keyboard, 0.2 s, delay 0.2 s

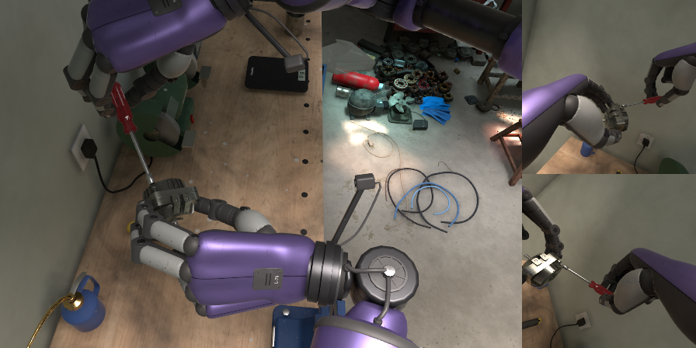R -220 480 491, -48 86 16, -79 -34 -52, 15, tips 27 58 217, 41 99 219, 11 100 219, -18 75 98, -39 74 88. L -120 582 336, -64 40 65, 76 39 51, 70, tips 24 -32 217, 42 -131 220, 10 -127 219, -18 -75 98, -39 -73 89. Camera 981, 3 81 58, 100 -3 0

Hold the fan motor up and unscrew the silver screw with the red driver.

R> d5 r3 w1 i4 e5 l5 x15 L> a6 f2 s2 k4 q3 j11 x15 thumb 1 -1 0
